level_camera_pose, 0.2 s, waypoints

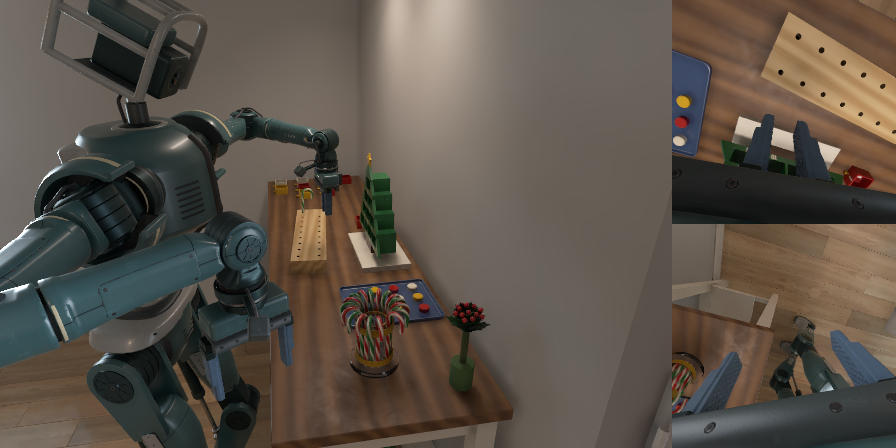R -129 438 483, 0 100 0, -80 0 -60, 96. L -40 486 1220, -1 100 0, -27 0 96, 22. Base. Camera 679, -1 40 92, 100 3 0
R468610371500600500420500440096 L490621555499600500473500596022 B500500500

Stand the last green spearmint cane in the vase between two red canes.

R468610371501600500420500440096 L486621569499600500431499573024
